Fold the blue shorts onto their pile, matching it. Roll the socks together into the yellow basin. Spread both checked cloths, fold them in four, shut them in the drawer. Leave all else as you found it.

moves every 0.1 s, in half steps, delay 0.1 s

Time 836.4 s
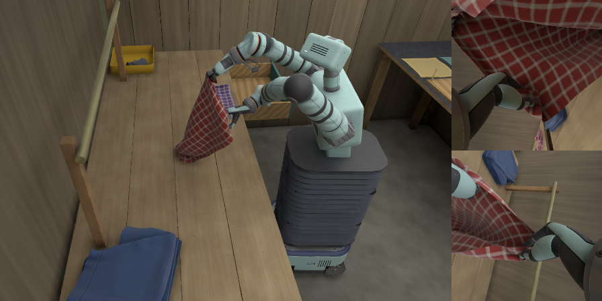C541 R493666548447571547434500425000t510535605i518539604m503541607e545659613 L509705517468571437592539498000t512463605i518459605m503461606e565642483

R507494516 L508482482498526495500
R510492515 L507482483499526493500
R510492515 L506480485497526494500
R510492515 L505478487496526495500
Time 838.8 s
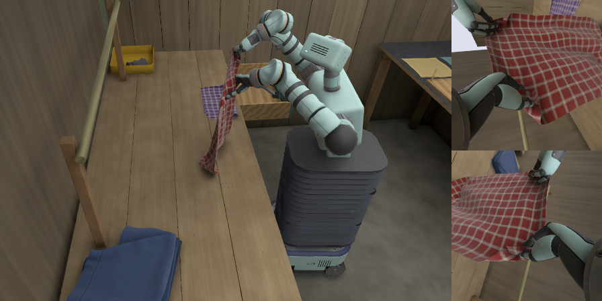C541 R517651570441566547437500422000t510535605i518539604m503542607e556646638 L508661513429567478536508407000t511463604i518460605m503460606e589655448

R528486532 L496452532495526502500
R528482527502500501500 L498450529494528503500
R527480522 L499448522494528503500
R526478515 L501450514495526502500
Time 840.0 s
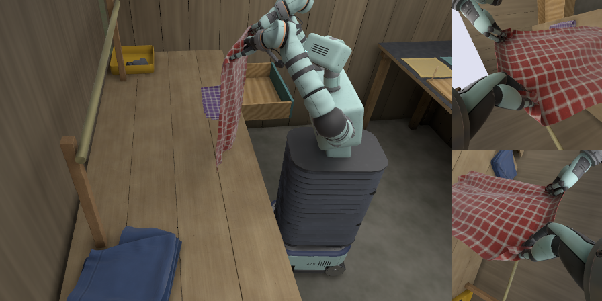C541 R531630576438561549438500421000t510535605i518539604m503542607e568635638 L512630519421561495506500400000t511463604i518461605m503460606e583648457

hold
hold
R502500501
L504498502
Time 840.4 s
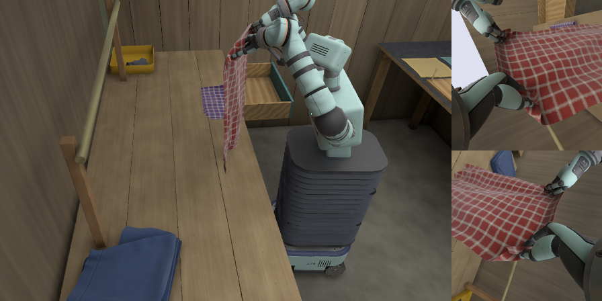C541 R531629576438561549438500422000t510535605i518539604m503542607e568635637 L512630519421561495507500400000t511463604i518461605m503460606e583648457

hold
hold
hold
hold
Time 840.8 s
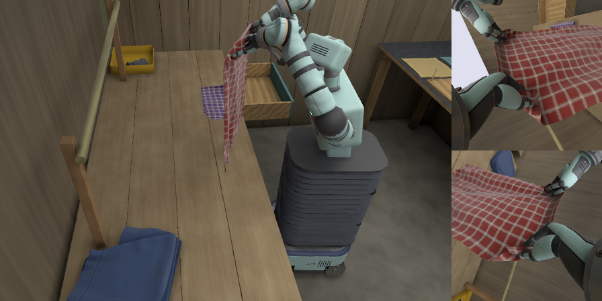C541 R531629576438561549438500422000t510535605i518539604m503542607e568635637 L512630519421561495506500400000t511463604i518461605m503460606e583648457

hold
hold
hold
hold
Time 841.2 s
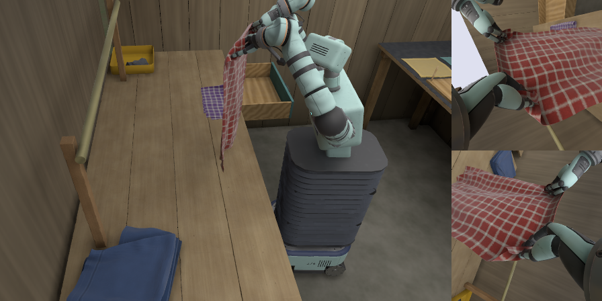C541 R531629576438561549438500422000t510535605i518539604m503542607e568635637 L512630519421561495506500400000t511463604i518461605m503460606e583648457

hold
hold
hold
hold
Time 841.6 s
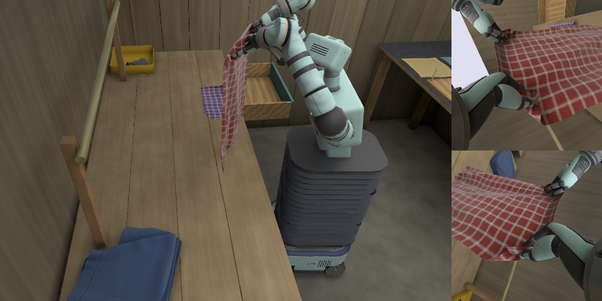C541 R531629576438561549438500422000t510535605i518539604m503542607e568635637 L512630519421561495506500400000t511463604i518461605m503460606e583648457

hold
hold
hold
hold
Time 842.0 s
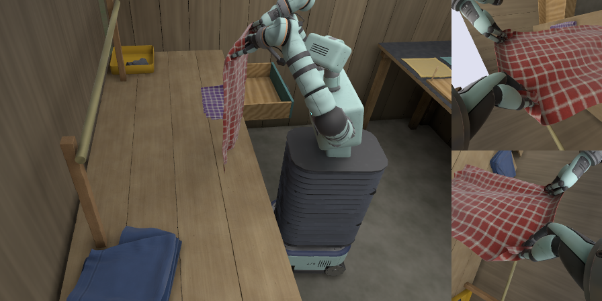C541 R531629576438561549438500422000t510535605i518539604m503542607e568635637 L512630519421561495506500400000t511463604i518461605m503460606e583648457

hold
hold
hold
hold
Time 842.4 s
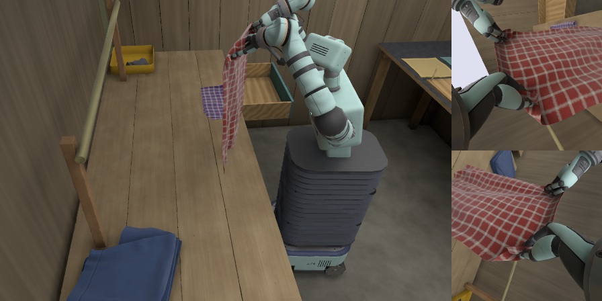C541 R531629576438561549438500422000t510535605i518539604m503542607e568635637 L512630519421561495506500400000t511463604i518461605m503460606e583648457

hold
hold
hold
hold
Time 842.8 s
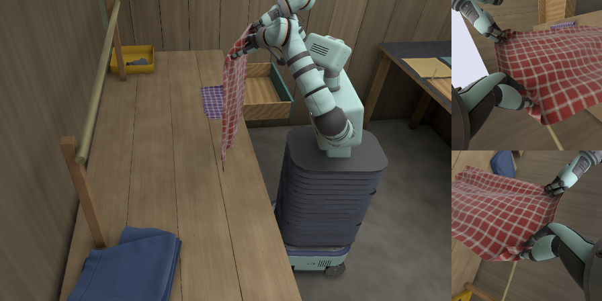C541 R531629576438561549438500422000t510535605i518539604m503542607e568635637 L512630519421561495506500400000t511463604i518461605m503460606e583648457

hold
R507512504 L508512502
R511524506 L511524504
R512536507 L513536505
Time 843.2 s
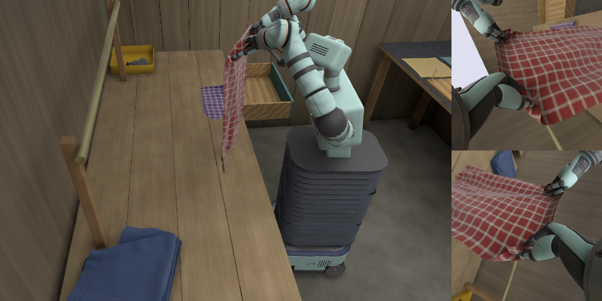C541 R532632576437560549438500422000t510535605i518539604m503542607e568635639 L513632520421561495506500400000t511463604i518461605m503460606e583649456

R511544509 L510544508
R505544512 L504544509
R498540512500502500500 L498538512
R485536515 L485534515500500500500
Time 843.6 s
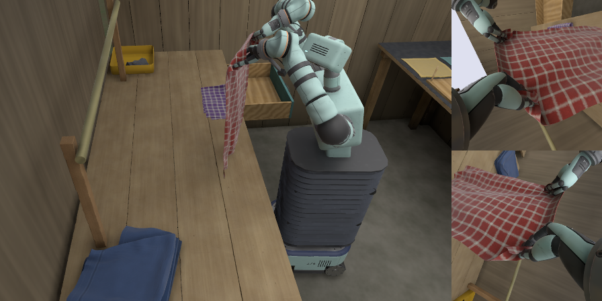C541 R533641578437560550438500422000t510535605i518539604m503542607e567638644 L514642522421560495506500400000t511463604i518461605m503460606e584653452

R474532518500500500500 L473532515
R463528518e468534517 L463530518
R457524520 L455526519
R457524520 L456522517
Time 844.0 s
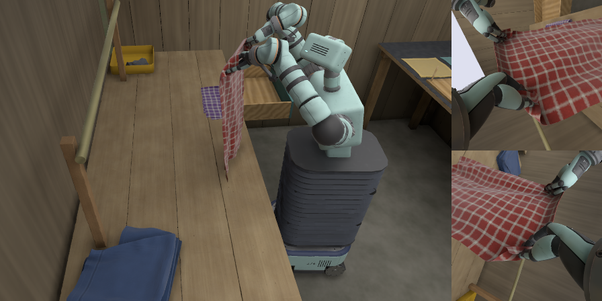C541 R525648582438560550438500422000t510535605i518539604m503542607e561644648 L506648525421561495506500400000t511463604i518461605m503460606e580654454

R460522519500502500500 L461520517
R461518517 L463518518502498501500
R460516519499502502500 L460516519501496503500
R458516518499504502500 L458514518499496502500
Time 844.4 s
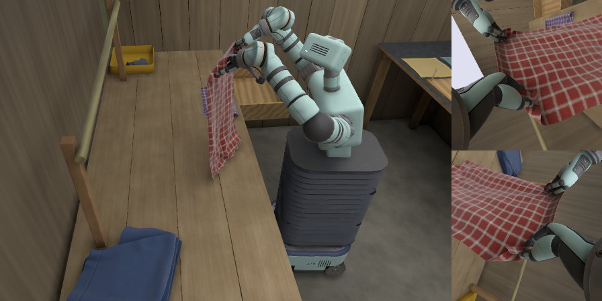C541 R515652586438560550437500422000t510535605i518539604m503542607e557650651 L496653529420560494508500400000t511463604i518461605m503460606e573654458

R457514520 L458514518500496500500
R458514518502502501500 L458514518
R458514518502502501500 L456514517502496501500
R458516518500504500500 L459514516
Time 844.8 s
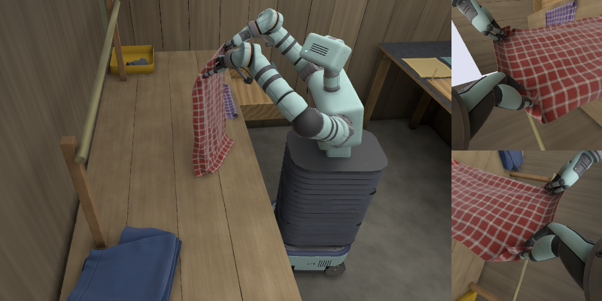C541 R505656590439560552435500424000t510535605i518539604m503542607e554656652 L486656533421561492510500401000t511463604i518461605m503460606e567654464

R459516516 L459516516499496502500
R462518515499502502500 L460518514499496502500
R464520516499502502500 L463520514502496501500e478502522
R464522515499504502500e482534504 L464520515504496502500
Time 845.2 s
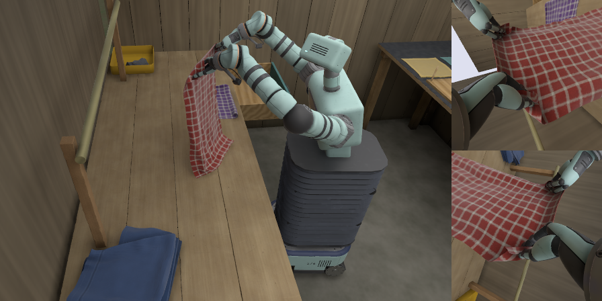C541 R496660593440561553434500425000t510535605i518539604m503542607e551661653 L477660537421561489513500401000t511463604i518460605m503460606e561655469

R465524513500504504500e485530503 L465522513504496502500
R464528512e486530504 L464528512504496502500
R465528513498502504500 L464530512504494502500
R467532514498504504500 L468530512504494502500
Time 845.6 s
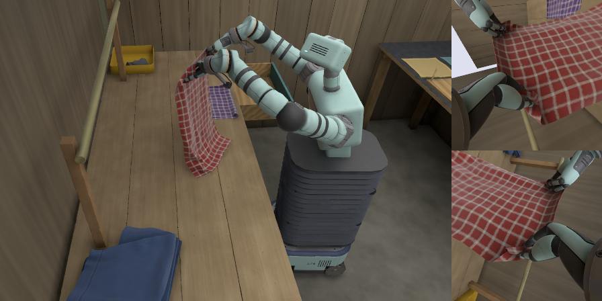C541 R488666596440560554432498427000t510535605i518539604m503542607e548668654 L468666540421560488517502401000t511463604i518460605m503460606e556657474

R467532514498504504500 L469532510504496502500
R468534512498504504500 L467534509504496502500
R469536510498502504500 L467534509504496502500
R468536512498502504500 L469534510503496504500
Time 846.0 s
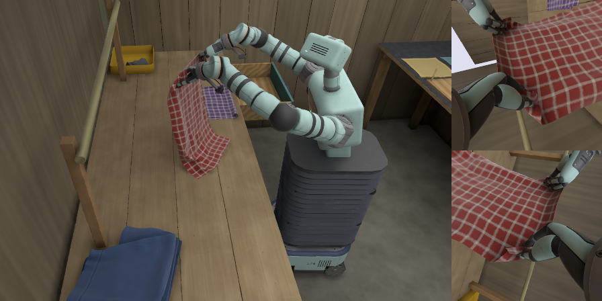C541 R480673598440559554431496428000t510535605i518539604m503542607e546674655 L461674542421560487520504402000t511463604i518460605m503460606e552661477

R470536513498504504500 L469536510504494502500
R471536511498504504500 L470536509504494502500
R472536510498504504500 L471536507504496502500
R474538511498504504500 L473538508505496503500
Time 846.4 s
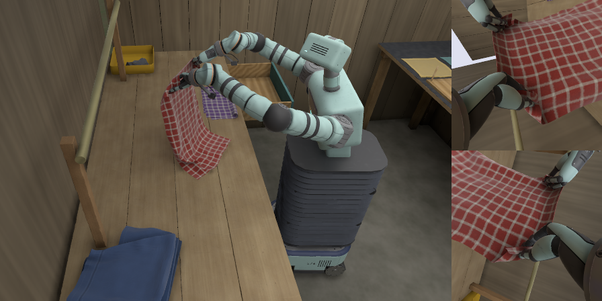C541 R473681601441559555429494430000t510535605i518539604m503542607e544680656 L454682545421559485523506403000t511463604i518460605m503460606e548665481

R473538512498502504500 L473538508505496503500e486516517
R471538511497502505500 L470538509504496502500
R471540511 L470536509504496502500
R471542511498504504500 L471540507504496502500
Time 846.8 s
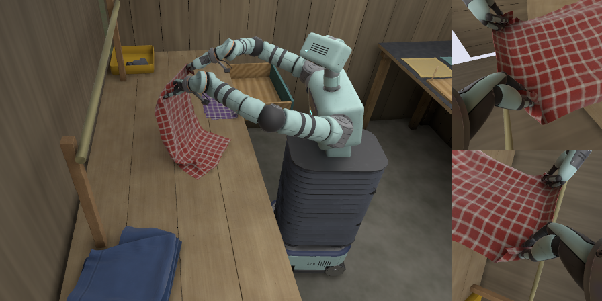C541 R466690603440558555428491431000t510535605i518539604m503542607e543686657 L447690547420558484525509404000t511462604i518460605m503460606e544669486

R473540512498504504500 L472540505505496503500
R475540512498502504500 L474542506505496503500
R478542511497502505500 L477540505504496502500
R481544510497504505500 L482542504504496502500
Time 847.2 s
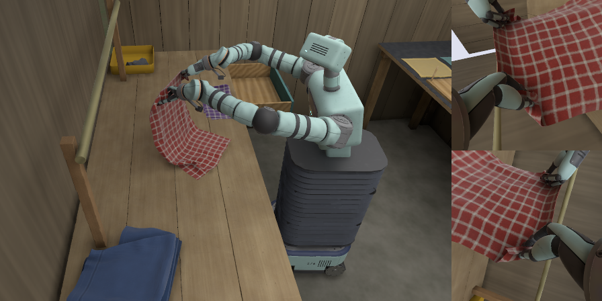C541 R460699605440557556427488433000t510535605i518539604m503542607e542691657 L441700549420558483528511405000t511462604i518460605m503460606e540675491

R484544507498504504500 L485542503505496503500
R490544506 L487544499
R493546505497502501500 L492546498504498502500
R494548506 L495548497
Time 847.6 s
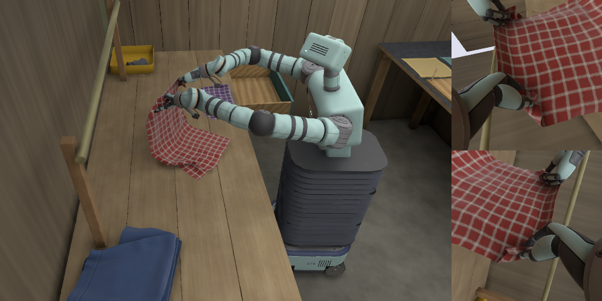C541 R457709606440557556426487434000t510535605i518539604m503542607e542697657 L438709550419557483529513405000t511462604i518460605m503460606e538680493

R497546505499502502500 L496546498502498501500e494520506
R498540504 L499538497
R501528503 L500526496
R504514502 L503514495
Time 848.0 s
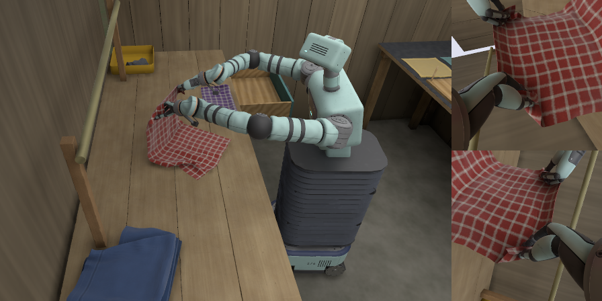C541 R456718606440557556426487434000t510535605i518539604m503542607e542702657 L437718551419556483529513405000t511462604i518460605m503460606e537684494

R504504502 L503504495
hold
hold
hold
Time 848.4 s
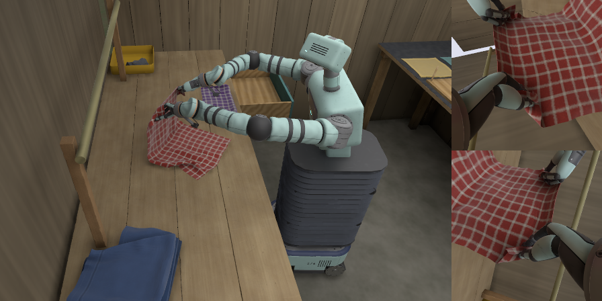C541 R456718606440557556426487434000t510535605i518539604m503542607e542702657 L437719551419557483529513405000t511462604i518460605m503460606e537685494

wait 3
R507504499498500499500 L508504490501500498500
R516510495499498497500e501496503 L514510487500502496500
R524518490498498495500 L522516485499506493500
R529524489498498492500 L528522483499506493500
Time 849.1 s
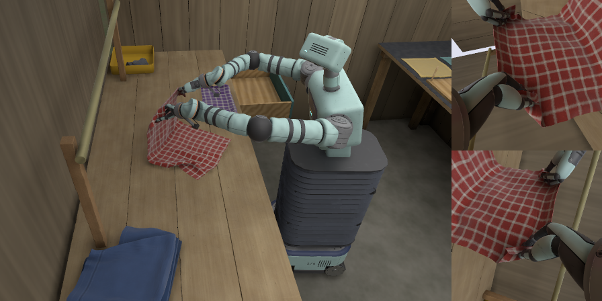C541 R458720605440558555427488433000t510535605i518539604m503542607e542702658 L439721550420558483528512405000t511462604i518460605m503460606e538684492

R532526488498498492500 L529526480498506492500
R532526488499498490500 L529526480498508492500
R531526485497498489500 L529526480499508490500
R531526485496498491500 L529526480499508490500
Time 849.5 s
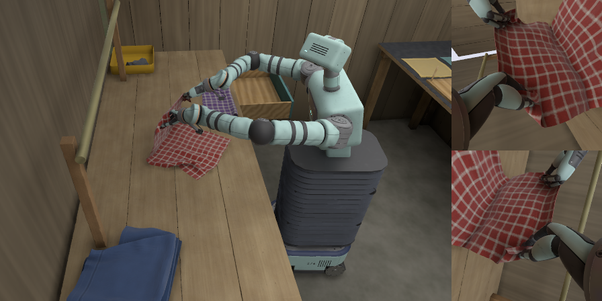C541 R464726602443562554427492432000t510535605i518539604m503542607e543704659 L444726547423562486523508403000t511462604i518460605m503460606e539684486

R533526486497498489500 L529526480497508489500
R531526485497498489500 L529526480497508489500
R531528485497498489500 L529526480497508489500
R531528485498498487500 L529526480497508489500
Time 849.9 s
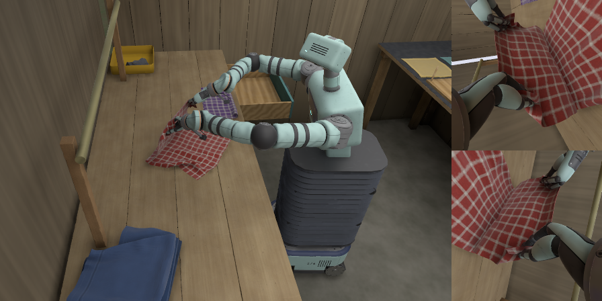C541 R471732598447567551428496430000t510535605i518539604m503542607e543707659 L450733543427567489518503402000t511462604i518460605m503460606e541685481

R531526485498498487500 L529526480496508486500
R532526483497498489500 L528524479496508486500
R531526485495498488500i497478486 L528524479497508489500
R531526485496498486500 L528526479497508489500
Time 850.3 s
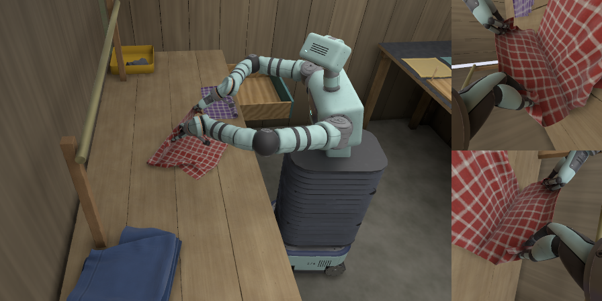C541 R477738594452572549430501429000t510535605i518538604m503542607e543709658 L455739539432573490512498401000t511462604i518461605m503460606e543688476

R532526483498500487500 L528526479497508489500
R532526483497500489500 L528524479497508489500e508510482
R531526485497498489500 L529524480497508489500
R533526486498498487500 L529524480495506488500
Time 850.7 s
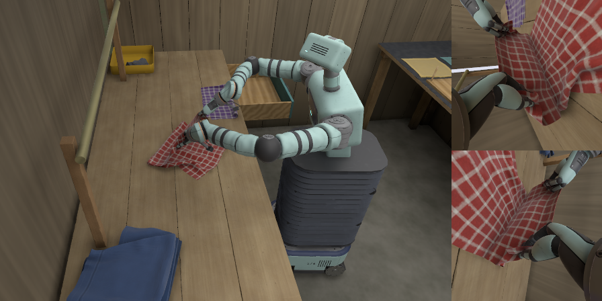C541 R483744591457577547431506428000t510535605i518538604m503542607e542711657 L461745535437577491506493400000t510462604i518461604m503459606e544690472

R534526484498500487500 L529524480495504488500
R534526484498502487500 L529524480495504488500
R534526484498502487500e496502491 L531522481494504490500
R533524486500500488500 L531522481494504490500
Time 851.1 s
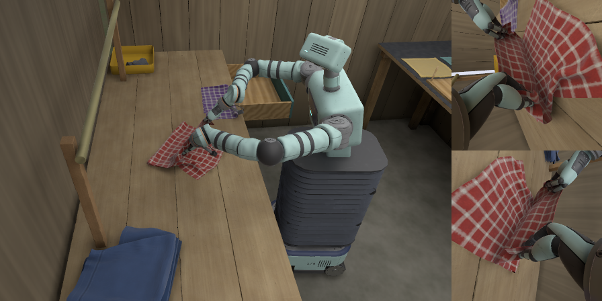C541 R490750587465581546432511428000t510535605i518538604m503542607e542712655 L467750531442581489502488401000t510462604i518461604m503459606e546691469

R534524484500500488500 L531522481492504489500
R534524484498502487500 L531524481492502489500
R534524484498502487500 L531522481494502490500
R533524486500500488500 L531522481494504490500
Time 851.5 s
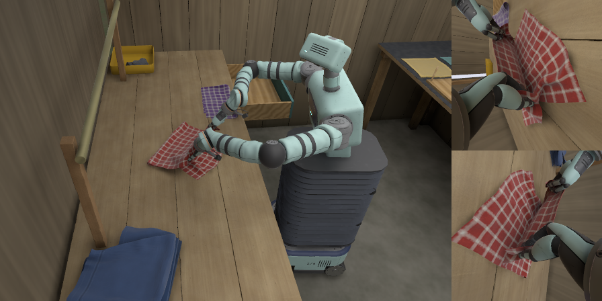C541 R497755583472584546433516428000t510535605i518538604m503542607e541714652 L474756527448584486499482402000t510462604i518461604m503459606e547691466

R529520489499500490500 L526518482496504491500
R523514492499502493500 L520512488497502494500
R513506498500502496500 L511504492
hold
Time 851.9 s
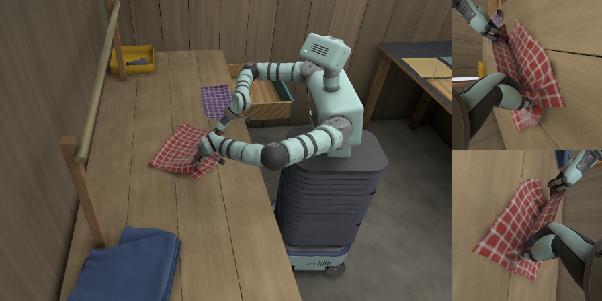C541 R502759581477586546434520428000t510535605i518538604m503542607e541715651 L478760524451586484496479402000t510462604i518461604m503459607e548692465

hold
hold
R497492505499500502500 L496490503503498499500
R491484509499500506500 L490480506505496503500
R483474514500500509500 L484470509508496507500e501488503
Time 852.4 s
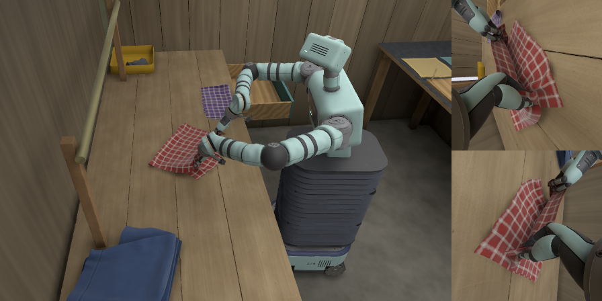C541 R501758581476586545434520428000t510535605i518538604m503542607e541714651 L478759525452586484496480402000t510462604i518461604m503459607e548691465

R477466517499500513500 L479462513509494509500
R473462519499500513500 L475460516510494510500
R472462521499500513500 L473460515512494511500
R471462519498500515500 L473460515512494511500
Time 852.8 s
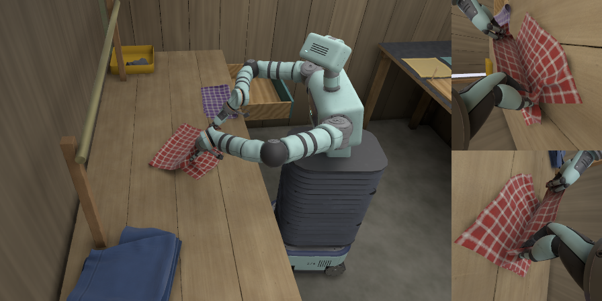C541 R495751584469584545433514427000t510535605i518538604m503542607e541711654 L472751528446583487501486401000t510462604i518461605m503459606e547689467

R471464519498502515500 L473462515510494510500
R472464521498502515500 L472462517510494510500
R472464521499500513500 L471462516512494511500
R472462521501502514500 L471462516512492511500
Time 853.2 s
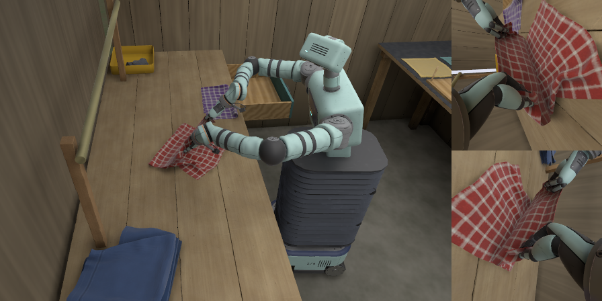C541 R488743588460580544431506427000t510535605i518538604m503542607e542709657 L466743532440580491506493400000t510462604i518460605m503459606e546688469

R471462519502504517500 L472464517509490512500
R471462520502506517500 L471462519508488514500
R472462521502506517500 L471460519510488515500e492476523
R472460521502506517500 L469460519509488516500
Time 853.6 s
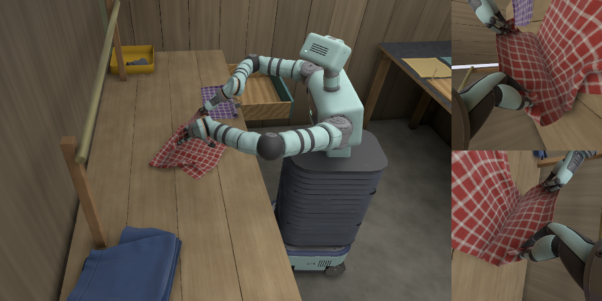C541 R481735592453575547429500429000t510535605i518538604m503542607e543706658 L459736537434575491513500401000t510462604i518460605m503459606e544684473

R472460521502506517500 L469462519507488516500
R472464521503506515500 L469464519508488514500
R470466522503506515500 L467468518508488514500
R468470521502506517500 L466474520509488516500
